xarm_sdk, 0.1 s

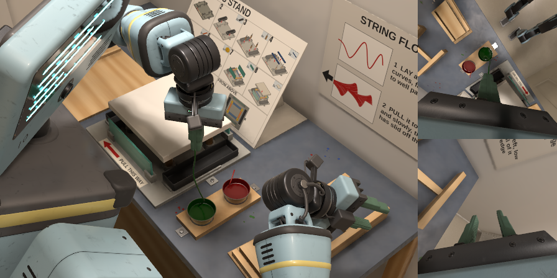R 619 -313 156, 76 -41 -50, 44 -24 87, 42. L 423 -3 227, 0 0 -100, -64 77 0, 0. Base. Camera -26 -648 995, 43 58 -69, 80 -60 -1
right.set_servo_cartesian([619.3, -312.9, 155.8, 120.0, 0.2, 61.5])
right.set_gripper_position(323)
left.set_servo_cartesian([423.5, -2.8, 227.3, 179.8, -0.1, -140.0])
left.set_gripper_position(0)
base.move(0.0, 0.0, 0.0)

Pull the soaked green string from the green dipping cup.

right.set_servo_cartesian([619.3, -312.7, 156.8, 120.0, 0.2, 61.5])
left.set_servo_cartesian([422.7, -2.2, 278.3, 179.8, -0.1, -140.0])
